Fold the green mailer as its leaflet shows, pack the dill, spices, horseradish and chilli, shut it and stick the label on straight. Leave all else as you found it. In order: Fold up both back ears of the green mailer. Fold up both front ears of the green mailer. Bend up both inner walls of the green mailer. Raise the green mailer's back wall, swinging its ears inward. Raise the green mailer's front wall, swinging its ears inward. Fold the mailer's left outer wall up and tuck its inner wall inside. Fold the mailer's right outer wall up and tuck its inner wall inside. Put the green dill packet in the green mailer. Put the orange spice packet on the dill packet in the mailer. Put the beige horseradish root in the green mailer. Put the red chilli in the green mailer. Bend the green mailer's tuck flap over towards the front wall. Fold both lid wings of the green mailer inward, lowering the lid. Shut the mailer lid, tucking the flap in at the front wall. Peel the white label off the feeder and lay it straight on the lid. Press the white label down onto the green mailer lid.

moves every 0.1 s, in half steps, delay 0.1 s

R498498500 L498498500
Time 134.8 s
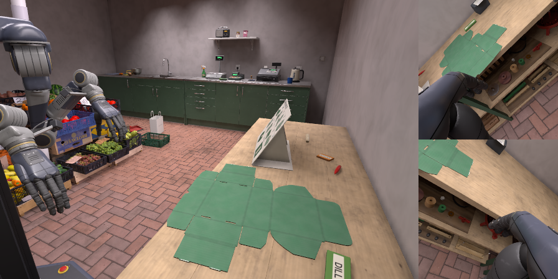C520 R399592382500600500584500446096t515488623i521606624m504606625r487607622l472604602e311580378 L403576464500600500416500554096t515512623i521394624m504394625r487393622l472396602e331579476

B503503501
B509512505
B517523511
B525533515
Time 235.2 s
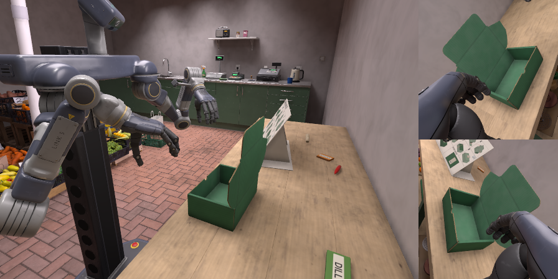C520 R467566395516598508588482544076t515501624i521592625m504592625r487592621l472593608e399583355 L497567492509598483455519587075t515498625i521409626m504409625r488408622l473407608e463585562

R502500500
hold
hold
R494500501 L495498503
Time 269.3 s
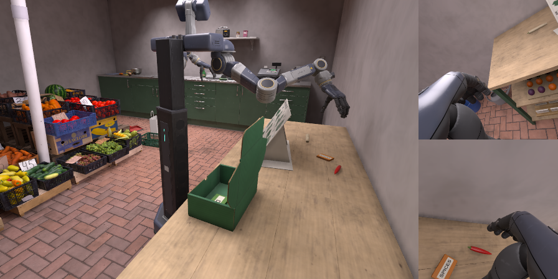C520 R656571528500600500558500419095t515491624i521600626m504602625r488603622l473600604e567542525 L499541697519598499402519504075t515498625i521409626m504409625r488408622l473407608e421559702

R496556499
hold
hold
hold
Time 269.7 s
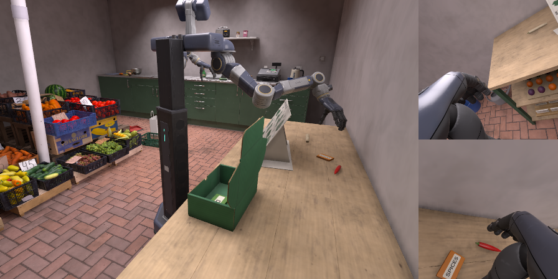C520 R655581528500600500558500419095t515491624i521600626m504602625r488603622l473600604e566546526 L499541697519598499402519504075t515498625i521409626m504409625r488408622l473407608e421559702

hold
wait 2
R498496502
hold
hold
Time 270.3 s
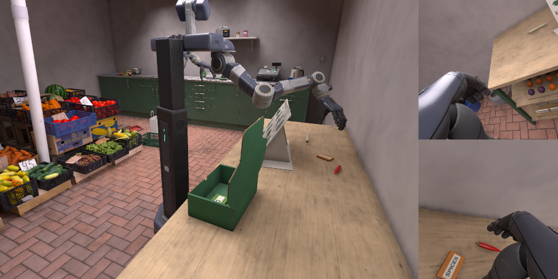C520 R655581528500600500558500419095t515491624i521600626m504602625r488603622l473600604e566545526 L499541697519598499402519504075t515498625i521409626m504409625r488408622l473407608e421559702

hold
Re501488492
Re502464478
Re504440468
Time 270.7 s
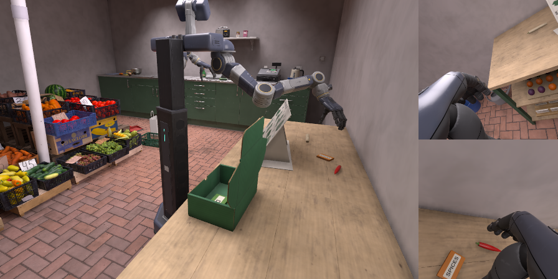C520 R656581528500600500558500419095t515491624i521600626m504602625r488603622l473600604e566544525 L499541697519598499402519504075t515498625i521409626m504409625r488408622l473407608e421559702

Re505434470
Re506434477
Re507432483
R498498500e510432490
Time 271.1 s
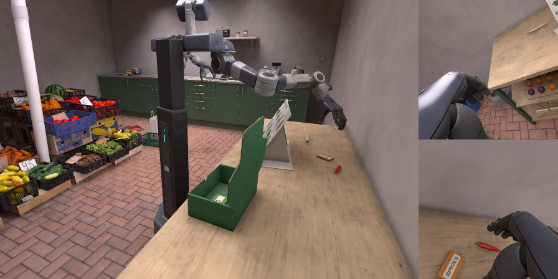C520 R655581528500600500558500419095t515491624i521600626m504602625r488603622l473600604e567531519 L499541697519598499402519504075t515498625i521409626m504409625r488408622l473407608e421560702

Re509428494
Re512430500
Re513430506 Le500502500
R496498501e516432513
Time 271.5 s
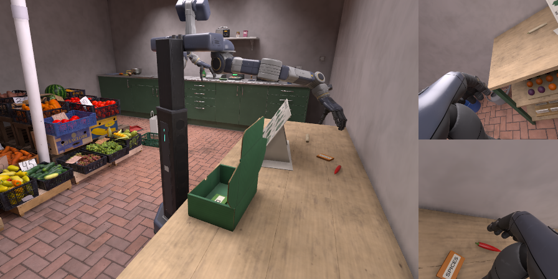C520 R656581528500600500558500419095t515491624i521600626m504602625r488603622l473600604e569511518 L499541697519598499402519504075t515498625i521409626m504409625r488408622l473407608e421560702

Re517432519
Re518432526
Re519434532
Re518444534
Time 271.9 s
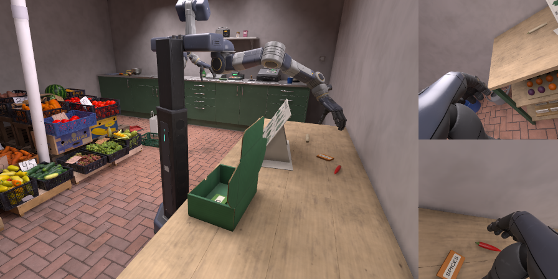C520 R655581528500600500558500419095t515491624i521600626m504602625r488603622l473600604e572500521 L499541697519598499402519504075t515498625i521409626m504409625r488408622l473407608e421560702

R498498498e513458529
hold
hold
hold
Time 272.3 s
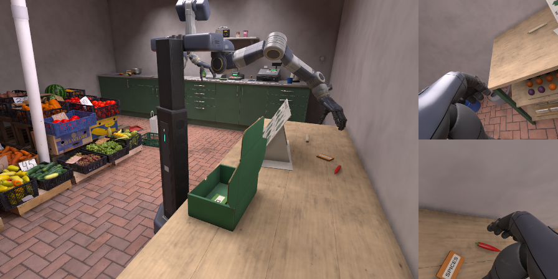C520 R656581528500600500558500419095t515491624i521600626m504602625r488603622l473600604e574491526 L499541697519598499402519504075t515498625i521409626m504409625r488408622l473407608e421560702

R496526499500502500500e503532492
R496556499e505564485
R496568497e506572487
R497566495500502500500e505560495
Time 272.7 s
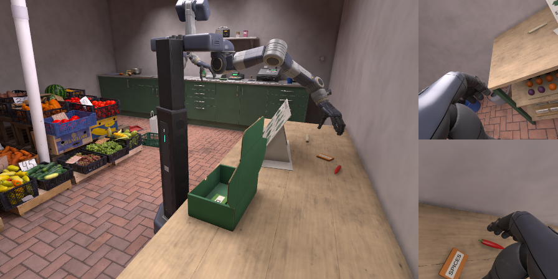C520 R655591528500600500557500418095t515491624i521600626m504602625r488603622l473600604e575502524 L499541697519598499402519504075t515498625i521409626m504409625r488408622l473407608e422559702

R496564497e506562499
R496564499e504562501 Le502498502
R496564499500502500500e505556507
R496560499e510542514
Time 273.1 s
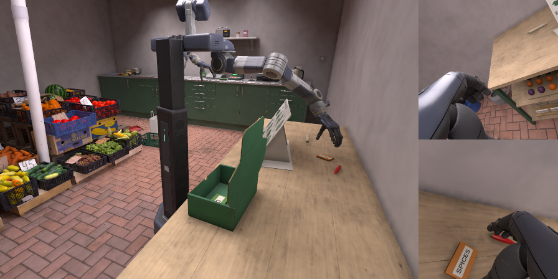C520 R655606527499600500556501417095t515491624i521600626m504602625r488603622l473600604e576515524 L499541697519598499402519504075t515498625i521409626m504409625r488408622l473407608e422559702

R496536499e506524509
hold
hold
hold
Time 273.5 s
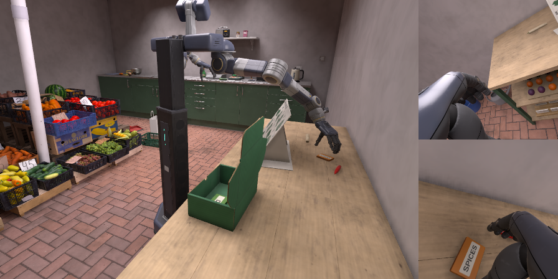C520 R655611527499600500556501417095t515491624i521600626m504602625r488603622l473600604e577518525 L500541697519598499402519504075t515498625i521409626m504409625r488408622l473407608e422560702

R502514498492496511500
R506530499484492520500
R504538501485492518500e522546538
R502536498490494512500e513544531
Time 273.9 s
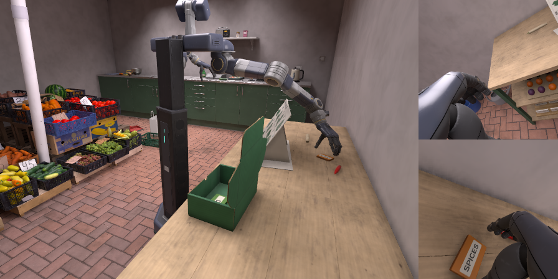C520 R656616526489599492560500420095t515491624i521600626m504602625r488603622l473600604e581524532 L500541697519598499402519503075t515498625i521409626m504409625r488408622l473407608e421560702

R498534498
R498530500
R496518499
hold
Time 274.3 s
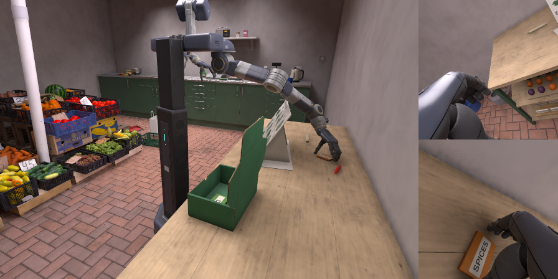C520 R656623526487599490561500420095t515491624i521600626m504602625r488603622l473600604e582529535 L499541697519598499402519504075t515498625i521409626m504409625r488408622l473407608e421560702

hold
Rt500505501i500500499m500496500r500496500l500496502
Rt500506501i500499500r500495500
Rt500505500i500500499m500495500r500495500l500496502
Rt500503500m500495500r500495500l500496502
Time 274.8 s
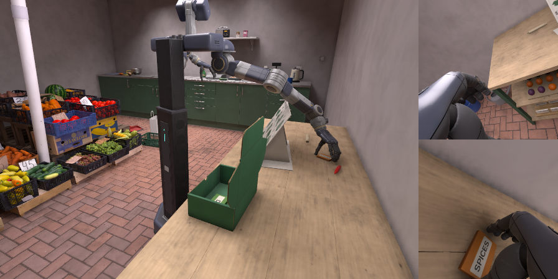C520 R656623526487599490561500420085t515497625i521596627m504598625r488598622l473596606e581529535 L499541697519598499402519504075t515498625i521409626m504409625r488408622l473407608e421560702

Rt500503499i500504498m500495500r500495500l500496502
Rt500504500i500504498m500495500r500495500l500496502
Rt500504500i500509498m500495500r500495500l500495502
Rt500505500m500495500r500495500l500495501
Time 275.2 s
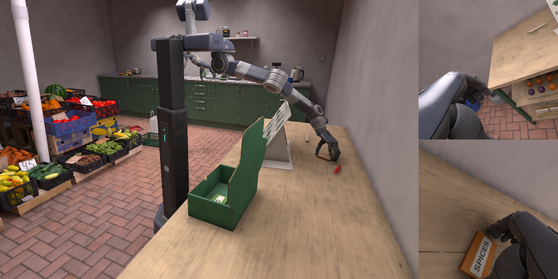C520 R656623526487599490561500420078t515501625i521597627m504592625r488592622l473591609e581529535 L499541697519598499402519504075t515498625i521409626m504409625r488408622l473407608e421560702

Rm500495500r500495500l500495501
Rt500504500m500495500r500495500l500496500
Rt500504500m500495500r500495500l500496500
Rt500501500i500501500m500500499r500504500l499503500
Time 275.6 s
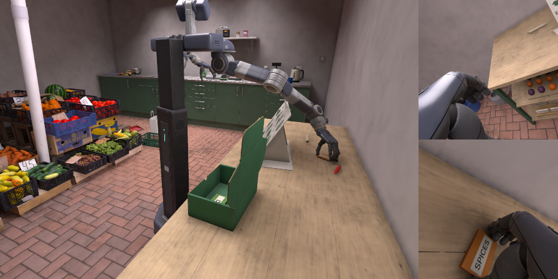C520 R656623526487599490561500420075t515505624i521602625m504587626r488585622l473584610e581529535 L499541697519598499402519504075t515498625i521409626m504409625r488408622l473407608e421560702

Rt500506500i500499500m500499499l499508499
Rt500510500i500496501m500498500
Rt500511500i500496501m500496500
Rt500510500i500495502m500493500r500499500
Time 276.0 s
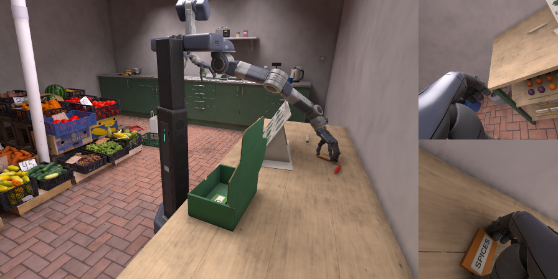C520 R656623526487599490561500420071t515508625i521600626m504589625r488590622l472591608e581529535 L499541697519598499402519504075t515498625i521409626m504409625r488408622l473407608e421560702

Rm500491500r500498500l500499500
Rm500491499
hold
hold
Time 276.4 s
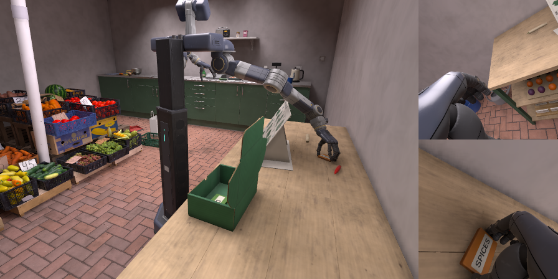C520 R656623526487599490561500420067t516509625i521593628m504588625r488589622l473587610e581529535 L499541697519598499402519504075t515498625i521409626m504409625r488408622l473407608e421560702

hold
R498500502
hold
hold
Rt498508499
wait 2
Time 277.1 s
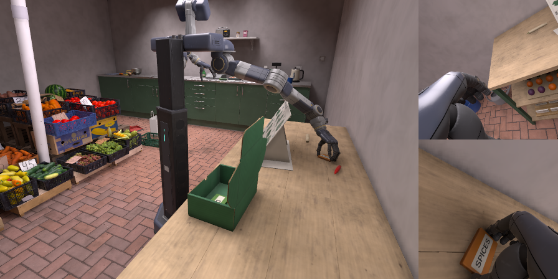C520 R656623526487599490561500420067t515509624i521594628m503588625r488589622l473587610e582529535 L499541697519598499402519504075t515498625i521409626m504409625r488408622l473407608e422560702

hold
R498498500
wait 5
R496498497503500496500
R496498497505500493500
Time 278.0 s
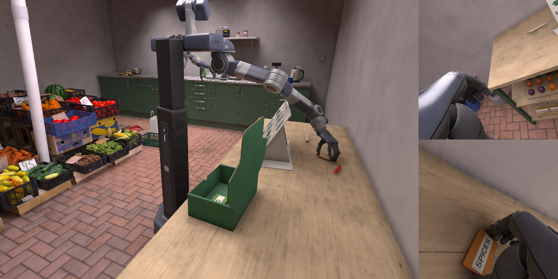C520 R656623526487599490561500420067t515509624i521594628m503588625r488589622l473587610e581529535 L499541697519598499402519504075t515498625i521409626m504409625r488408622l473407608e421560702

R496498497505500493500
hold
hold
hold
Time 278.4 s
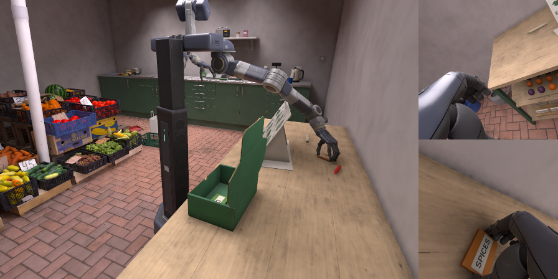C520 R656623526491599493560500420067t515509624i521594628m504588625r488589622l473588610e580529533 L499541697519598499402519504075t515498625i521409626m504409625r488408622l473407608e421560702

hold
R498488502
R498476500
R498460500t501510500i500501500m501494500r500499500l500502499
R496450499i500500499r500498500l500501500
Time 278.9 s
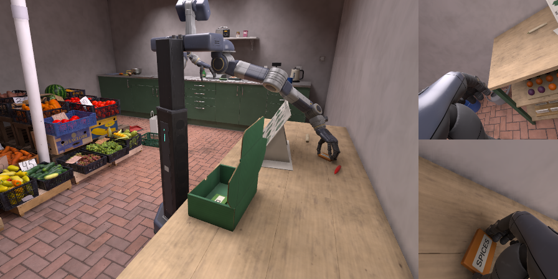C520 R656620526491599492561500420064t514511624i521594628m504586625r488589622l473588610e580527532 L499541697519598499402519504075t515498625i521409626m504409625r488408622l473407608e422560702

R498442500m500494500
R498446500i500499499m500492499e500462490
R496466499t500508500i500498500m500491499r500499500l499500500
Rt500508499
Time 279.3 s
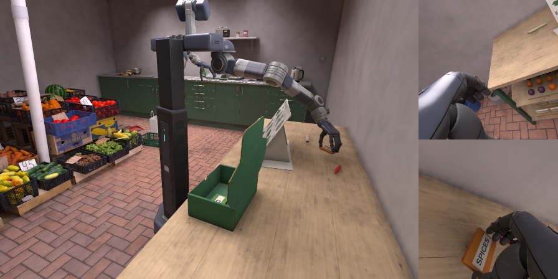C520 R656608526491599492560499420063t515513624i521594627m504587626r488587622l473588609e579518528 L499541697519598499402519504075t515498625i521409626m504409625r488408622l473407608e422560702

hold
R500498500
R498490500
R498454502
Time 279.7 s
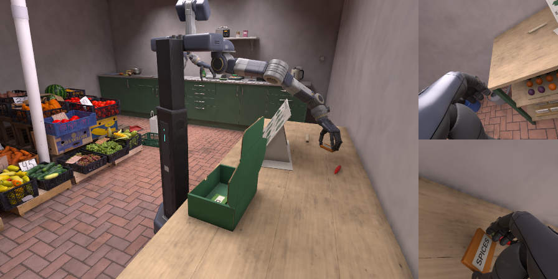C520 R656608526491599493560500420063t515513624i521593627m504587626r488586622l472588610e578518528 L500541697519598499402519504075t515498625i521409626m504409625r488408622l473407608e422560702

R498414500
R496394499e487438483
R496394501e490436490
R498396500e489440494
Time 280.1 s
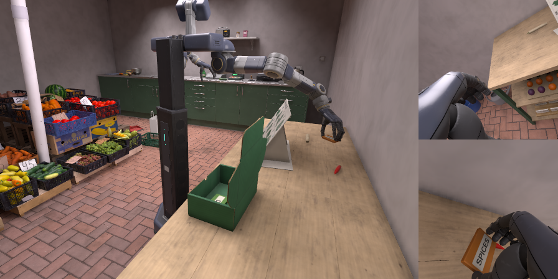C520 R656590526491599493560499420063t515512624i521593627m504587626r488586622l472588610e575506524 L499541697519598499402519504075t515498625i521409626m504409625r488408622l473407608e421560702

R498396500t499509499m501491498r500499500l500499500e489446496
R498396500e486448498
R498398500e487448502
R496404501e488466498
